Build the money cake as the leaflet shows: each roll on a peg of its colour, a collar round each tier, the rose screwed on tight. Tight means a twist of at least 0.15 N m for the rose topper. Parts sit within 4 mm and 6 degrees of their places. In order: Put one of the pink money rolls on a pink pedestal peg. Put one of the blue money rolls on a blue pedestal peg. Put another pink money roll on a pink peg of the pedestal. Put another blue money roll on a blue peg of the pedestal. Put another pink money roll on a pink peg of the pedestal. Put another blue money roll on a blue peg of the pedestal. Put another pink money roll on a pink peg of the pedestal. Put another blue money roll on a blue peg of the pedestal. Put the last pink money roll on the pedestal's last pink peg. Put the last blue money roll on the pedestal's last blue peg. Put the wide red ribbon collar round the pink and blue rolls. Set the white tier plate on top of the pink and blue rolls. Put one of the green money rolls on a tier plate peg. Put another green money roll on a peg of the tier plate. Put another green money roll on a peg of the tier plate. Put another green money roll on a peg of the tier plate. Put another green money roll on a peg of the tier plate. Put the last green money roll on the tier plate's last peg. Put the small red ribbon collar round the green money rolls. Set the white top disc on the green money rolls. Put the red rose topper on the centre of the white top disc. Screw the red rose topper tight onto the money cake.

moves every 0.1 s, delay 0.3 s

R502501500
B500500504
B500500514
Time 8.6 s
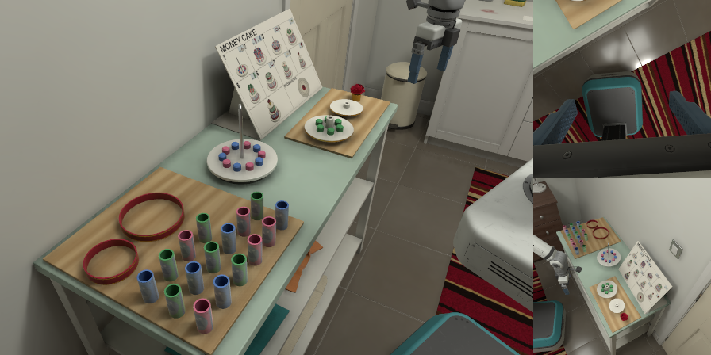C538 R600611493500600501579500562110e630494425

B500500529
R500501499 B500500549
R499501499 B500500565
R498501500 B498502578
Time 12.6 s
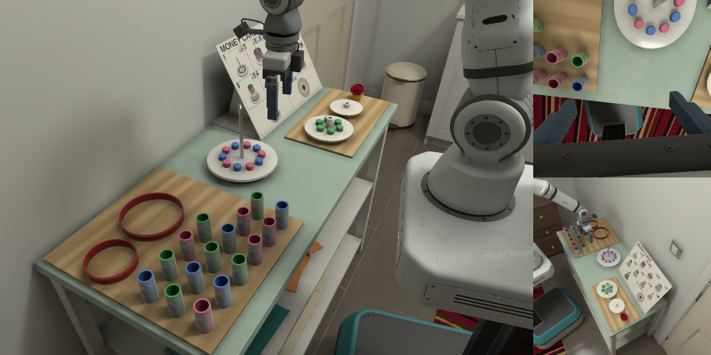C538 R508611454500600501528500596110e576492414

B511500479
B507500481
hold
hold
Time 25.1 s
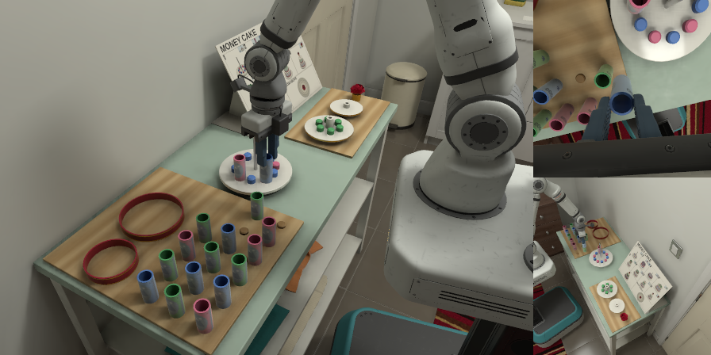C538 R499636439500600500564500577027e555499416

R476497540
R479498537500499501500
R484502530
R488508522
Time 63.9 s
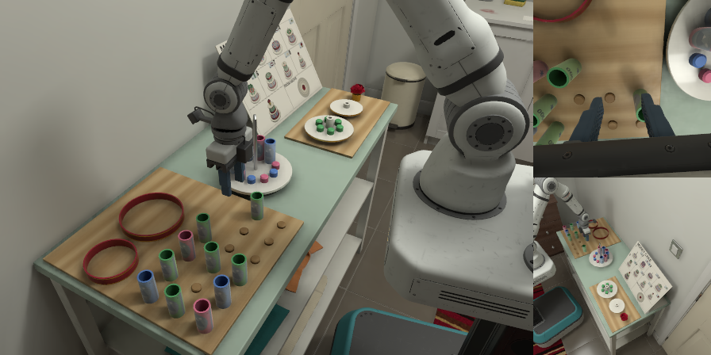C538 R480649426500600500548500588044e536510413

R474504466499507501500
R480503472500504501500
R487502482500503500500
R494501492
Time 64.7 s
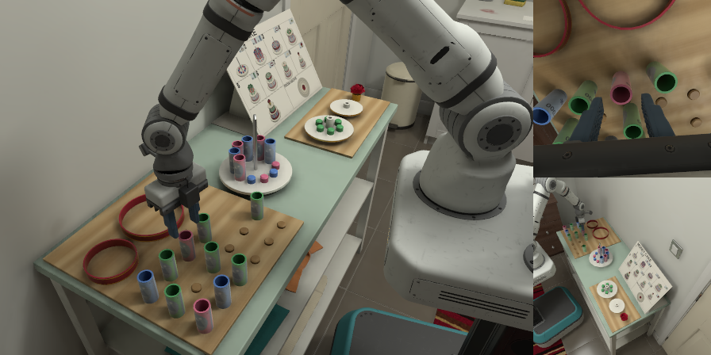C538 R459652399501600500564500576044e524519399

R502517500
R501519499
R501515499
R501508499
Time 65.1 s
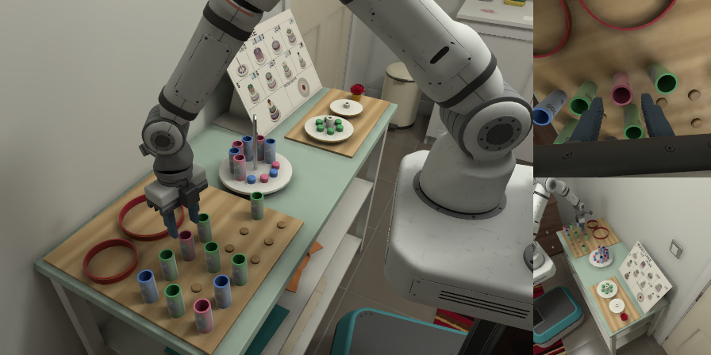C538 R459653399500600500564500577044e524520399

R502503500
hold
hold
R501500499500500501480
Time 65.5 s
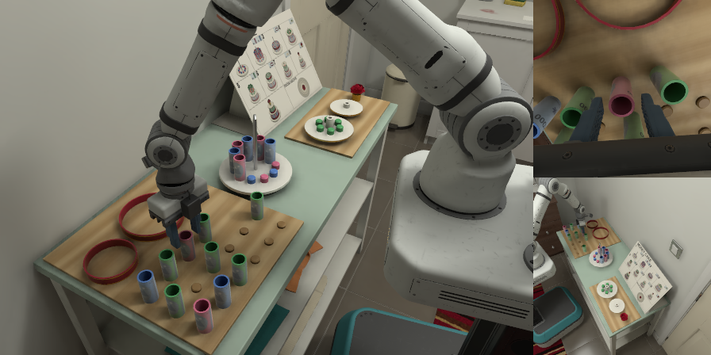C538 R459659399500600500564500577044e520524399

hold
hold
hold
hold
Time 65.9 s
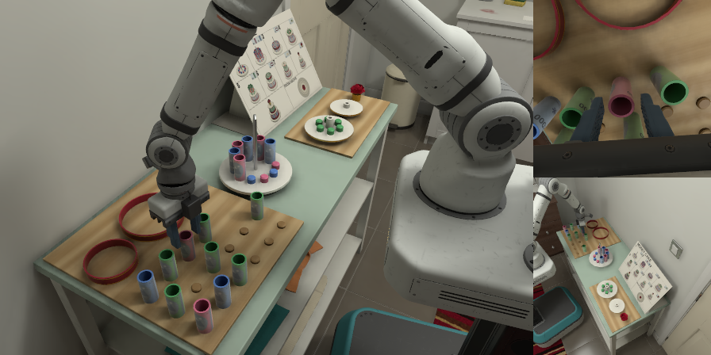C538 R459659399500600500564501577039e521523399

hold
R501498500
R501487500
R502473501
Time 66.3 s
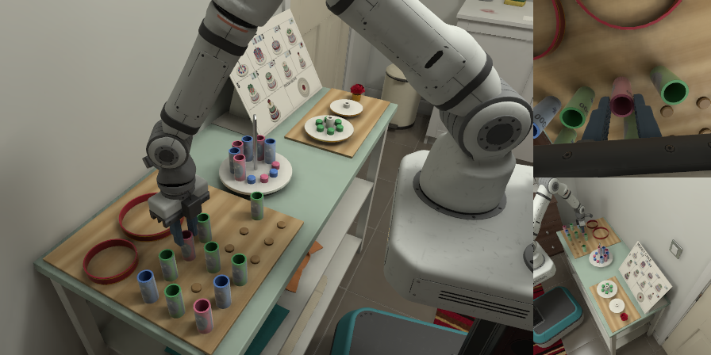C538 R459659399500600500564501577027e521523399

R505460504
R508455510
R515460522
R523470533
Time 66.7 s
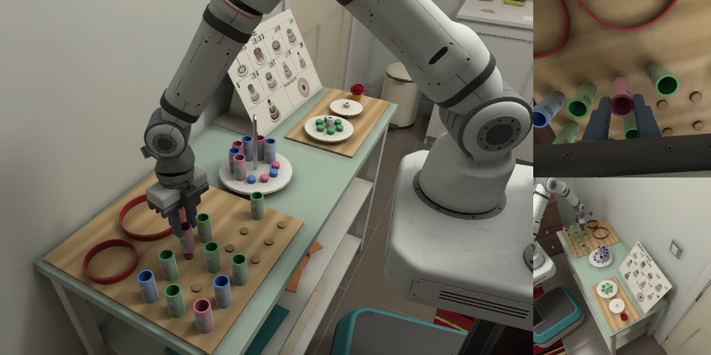C538 R459651399499600500564501577026e524520399

R528483541
R530494544
R530500546500499499500
R531501546
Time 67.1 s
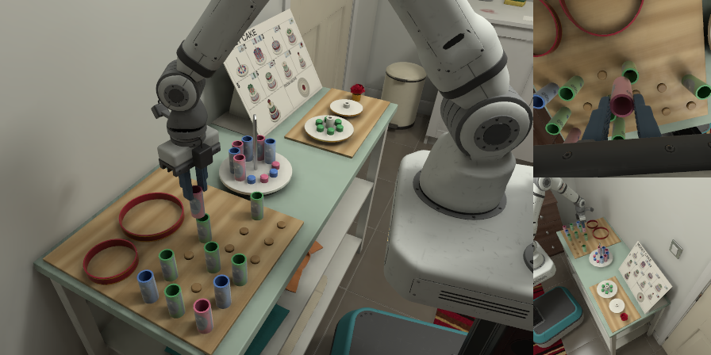C538 R466635411499600500564501577026e536509403

R531501546
R531502546501500500500
R530502546
R530502546
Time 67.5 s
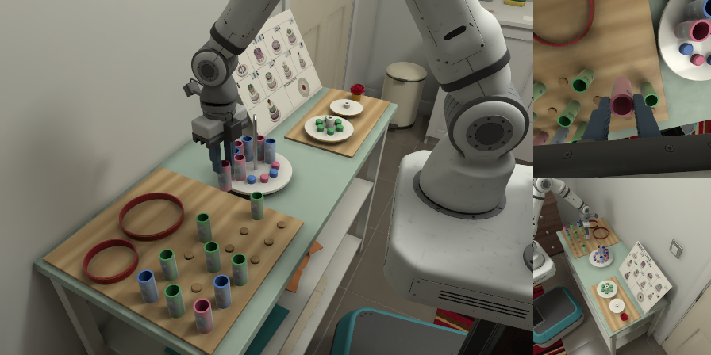C538 R479635431500600499564501577026e544504413

R531502546
R531502545
R529502543
R526502540
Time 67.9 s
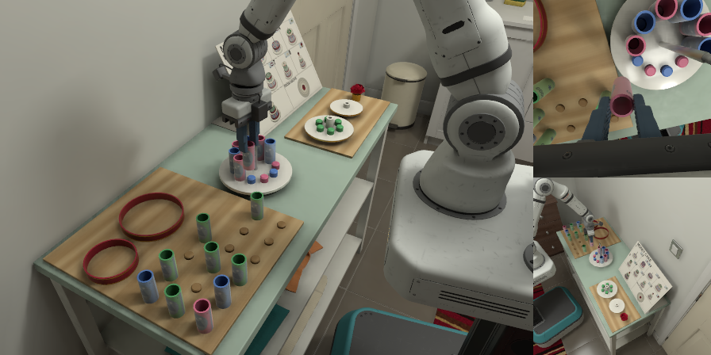C538 R491636451500600500564500577026e550503422

R522502533
R517501525500499500500
R510500513
R504500504
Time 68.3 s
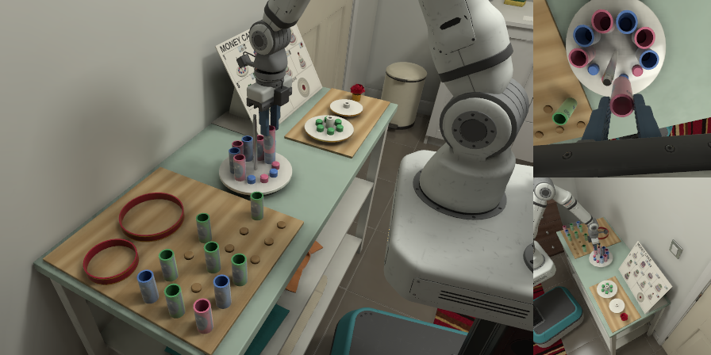C538 R503636469500600500564500577026e555503431

hold
hold
R501509500
R501519499
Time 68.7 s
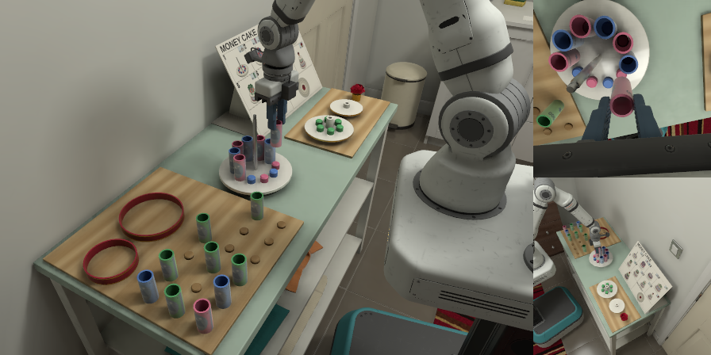C538 R506636474500600500563500578026e557503435

R501526499
R502528499
R502526500
R501524500
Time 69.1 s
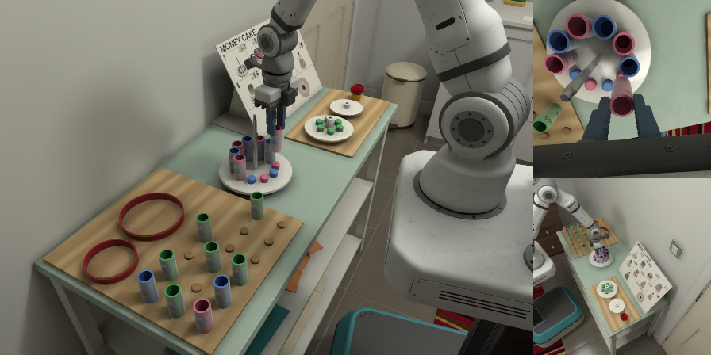C538 R506642474500600500563500578026e555505436

R501519500
R501514499
R502508499
hold
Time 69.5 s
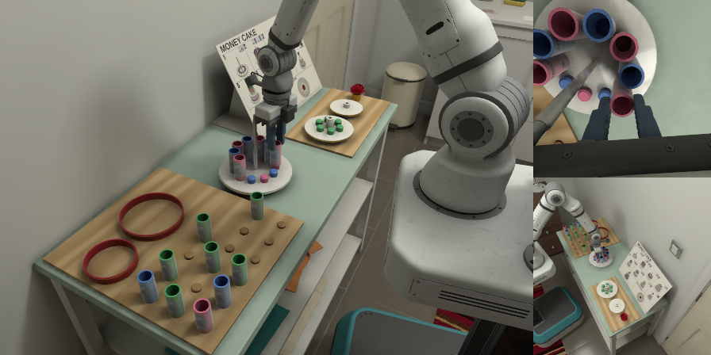C538 R506653474500600500563500578026e549511441

hold
hold
R501501500500500500518
hold
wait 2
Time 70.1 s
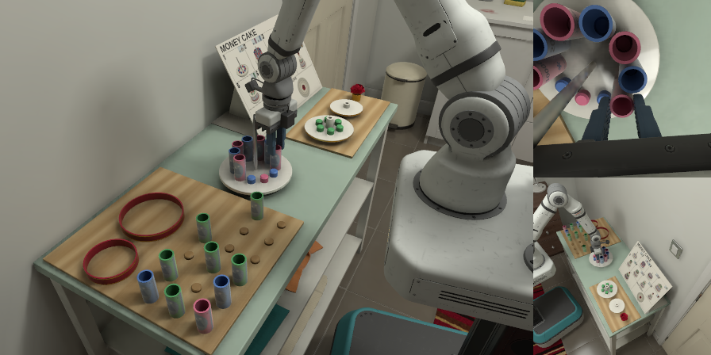C538 R506655474500600500563500578026e547513443

hold
hold
R501493500
R501480500
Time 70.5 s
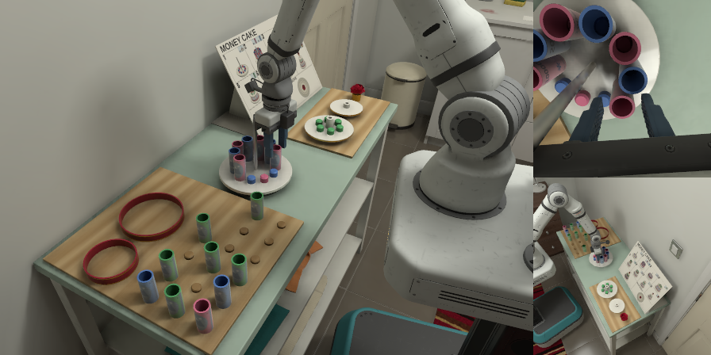C538 R506655474500600500563500578044e546513443

R499473490500502501500
R495477473500506500500
R491488459500508500500
R489498452500509500500
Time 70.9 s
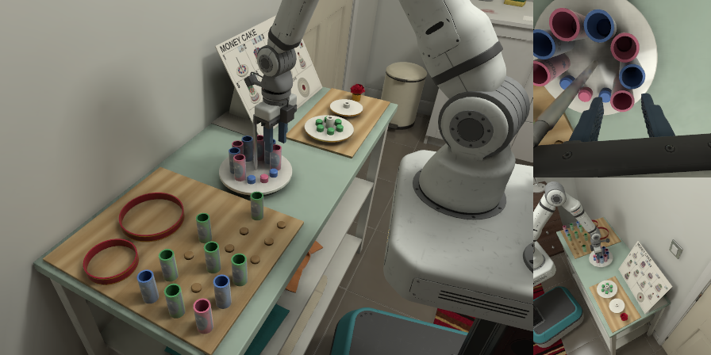C538 R506650473500600500563500577044e549511441

R489503449500509500500
R488504448500509500500
R488504447499510500500
R488504448499510500500
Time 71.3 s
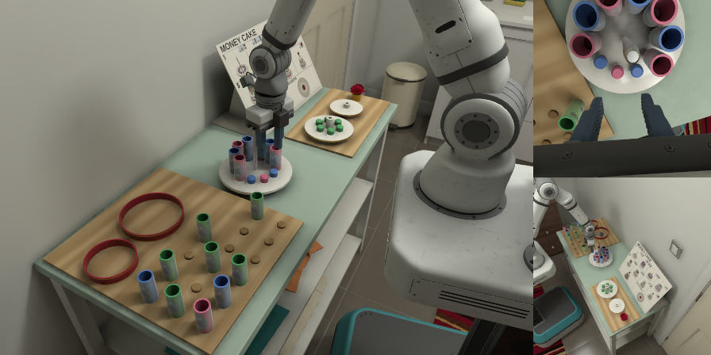C538 R501645455500600500572500569044e550505430

R488504448500509501500
R488505447500509501500
R488505447499509500500
R487505448499510500500
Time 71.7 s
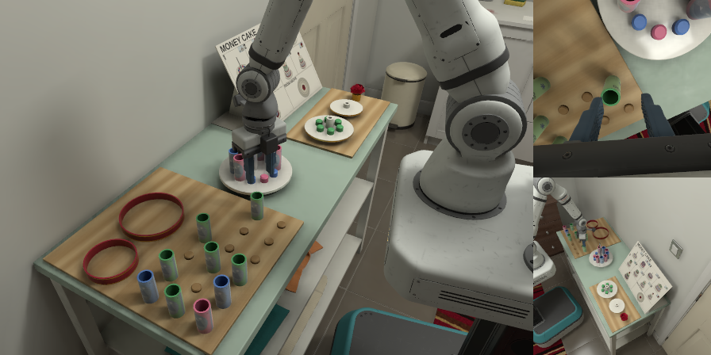C538 R496647433500600500581500558044e545505419

R487504448500510500500
R488504447500509500500
R488505447500509500500
R487505448499510501500
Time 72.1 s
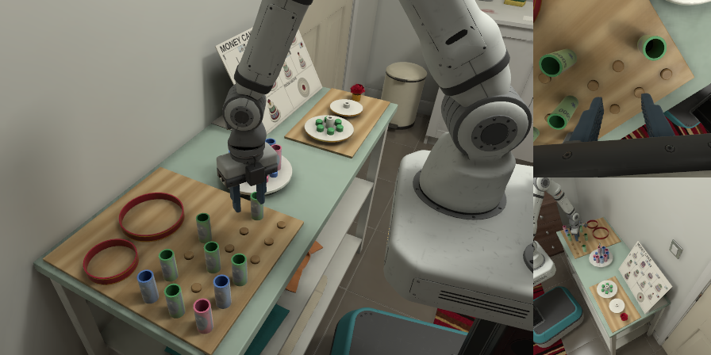C538 R490649410500600500589500546044e540506406

R488505450499509501500
R489504452500509500500
R490503459500507500500
R492503467500504500500
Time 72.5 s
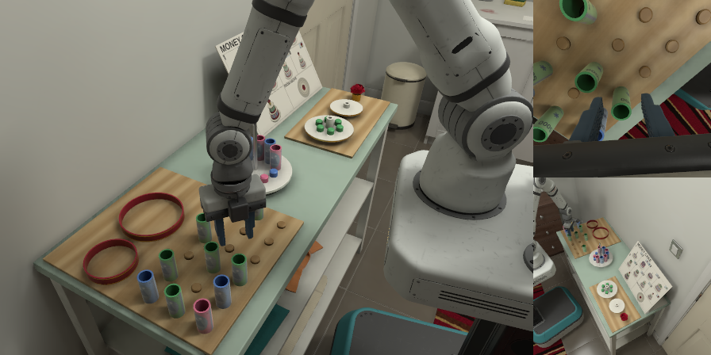C538 R485650387500600500594500533044e537508393

R496502479
R499502490
hold
hold
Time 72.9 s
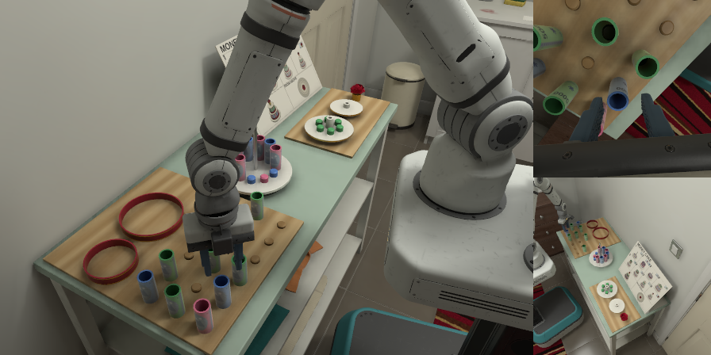C538 R480651371500600501597500525044e534512383

hold
R501509500
R500517500
R500519499500501500500
R501515499
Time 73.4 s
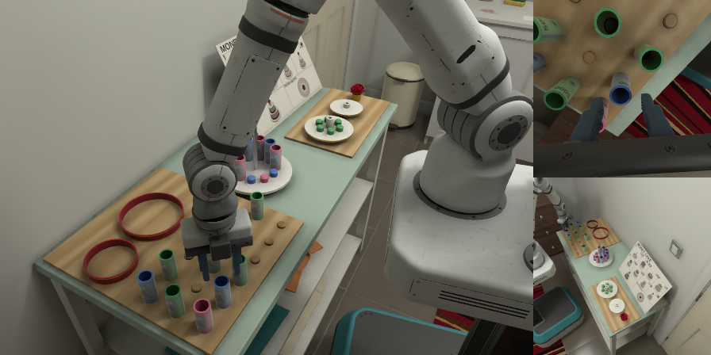C538 R480652370500600500597500525044e534513382

R502508500
hold
hold
hold
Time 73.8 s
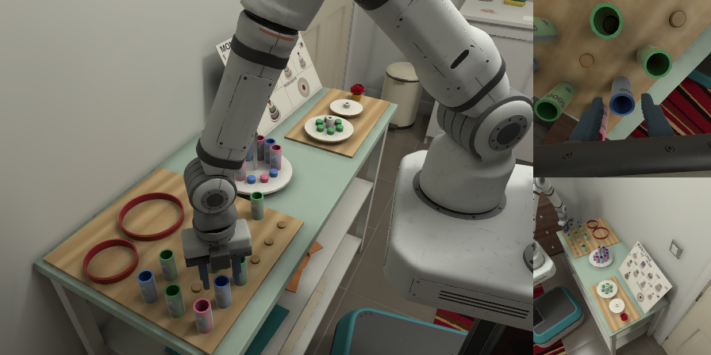C538 R480659370500600500597500524044e529517381

R501501499500500501480
hold
hold
hold
hold
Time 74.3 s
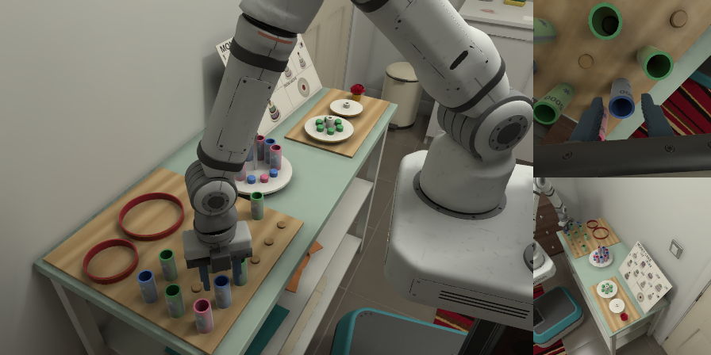C538 R480659370500600500597500524044e529517381

hold
R502493499
R502479499
R501466503
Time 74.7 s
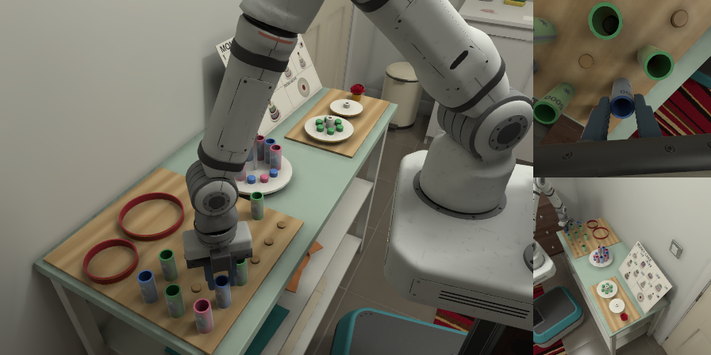C538 R480659370499600500597501524027e529517381

R501459510
R501462523
R502471537
R502483548
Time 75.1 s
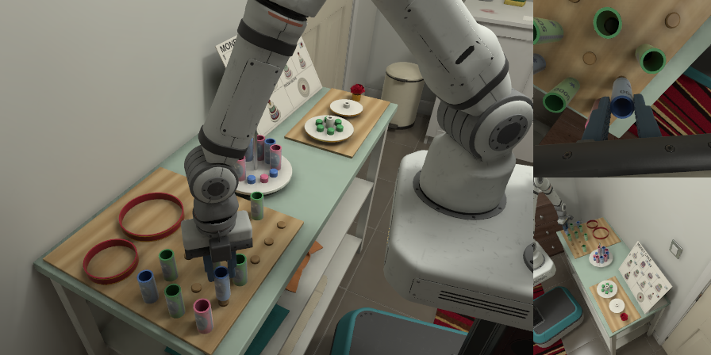C538 R480651370499600500597501524027e534512382

R501493552
R502499553
R502500554500499500500
R504500554
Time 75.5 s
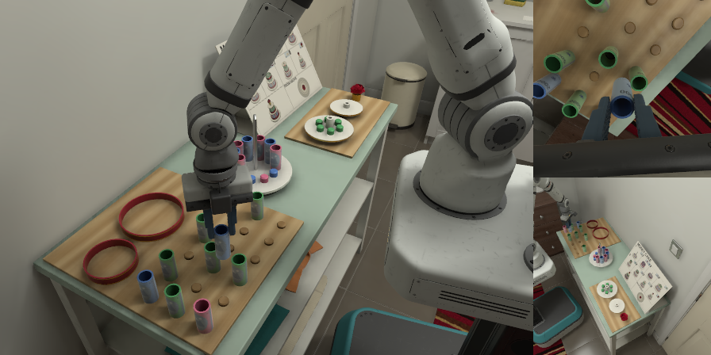C538 R480638385499600499597501524027e543504392

R507500553
R512499552
R516499551
R521500550
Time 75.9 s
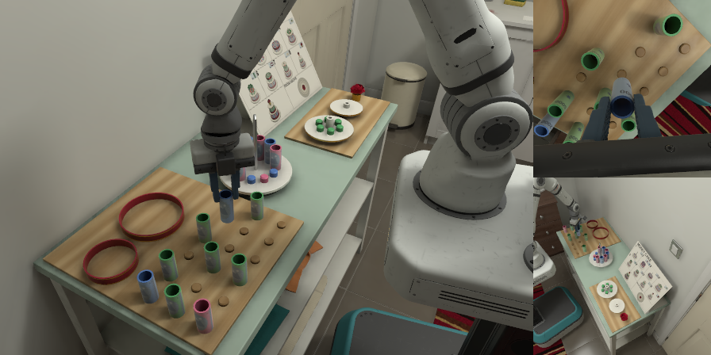C538 R480637409499600499597501525027e544503404

R525500549
R527500548
R527499548
R526500546
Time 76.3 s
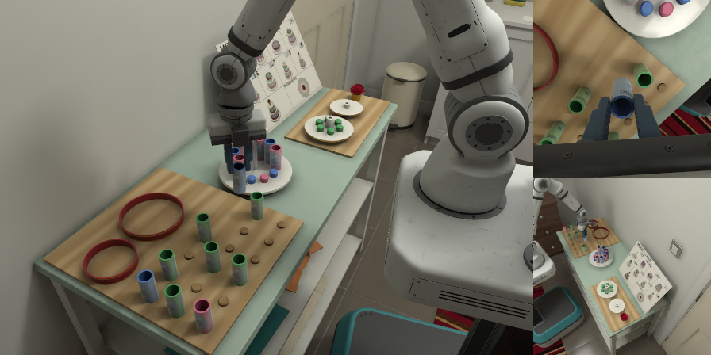C538 R486637431499600499597501525027e548502414

R525500543
R522500537
R517500529
R512501519
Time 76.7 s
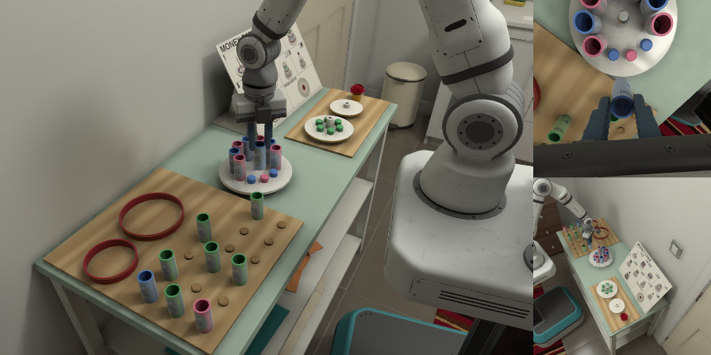C538 R497637452499600499597501525027e553501424

R506501508
R502500502
hold
hold
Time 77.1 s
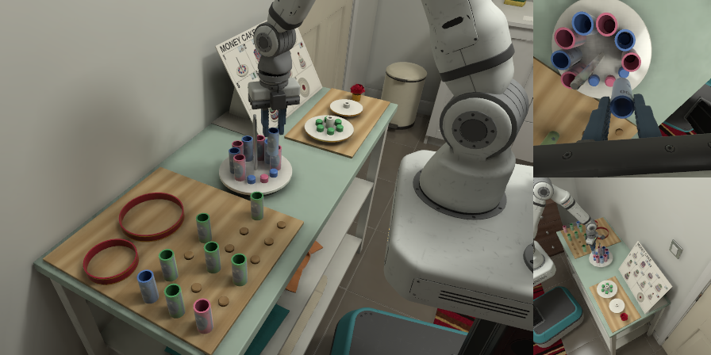C538 R504636465499600499597501525027e556502430

R501509500
R501518500500499500500
R501525500
R501527499
